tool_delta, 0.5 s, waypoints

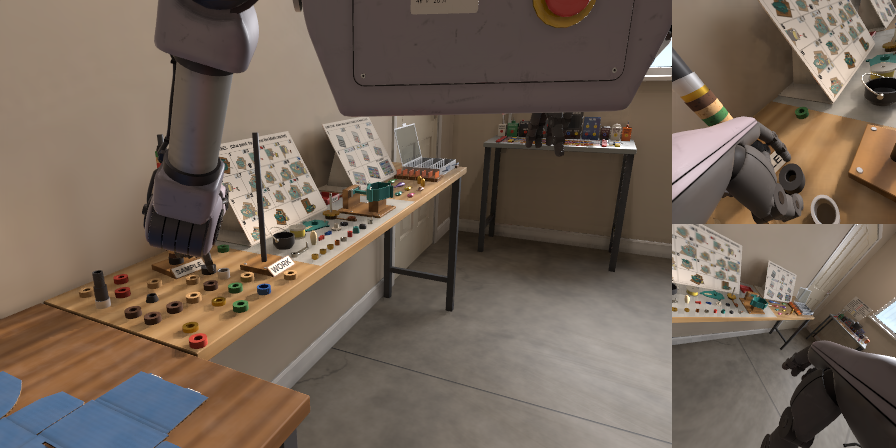R 409 140 934, 0 100 0, 0 0 100, 96, tips 15 -12 123, 26 105 124, 5 106 125, -16 106 122, -40 102 103. L -318 419 1050, 23 97 11, 51 -3 -86, 27, tips 15 -17 124, 23 -74 126, 5 -44 75, -11 -40 66, -27 -38 59. Base. Camera 445, -1 30 95, 100 2 0

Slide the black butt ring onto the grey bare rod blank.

R500500500 L497499511500500500477t501487498i499517497m500500497r500500497l500500498 B500500500
